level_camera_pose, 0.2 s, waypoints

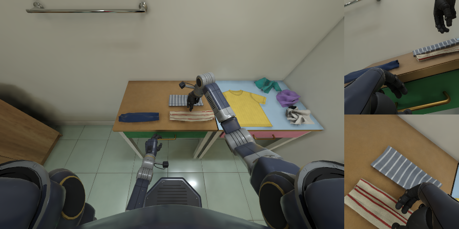R 115 575 464, -9 92 -38, -4 38 93, 24, tips 15 27 124, 24 67 126, 6 67 125, -10 41 66, -21 39 59. L -78 706 290, 30 76 58, 22 53 -82, 28, tips 15 -26 124, 24 -68 126, 6 -69 125, -10 -41 66, -22 -39 60. Base. Head 0 54. Camera 1448, 0 81 58, 100 0 0
R529644366491592462496538593024t500500500i500500500m500500500r500500500l500500500 L480676323530576558522553418028t500500500i500500500m500500500r500500500l500500500 B500500500 E500500

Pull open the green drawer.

R529644366491592462496538592025t500499500r500500499 L481679324530576557522553418027l500499500 E499500
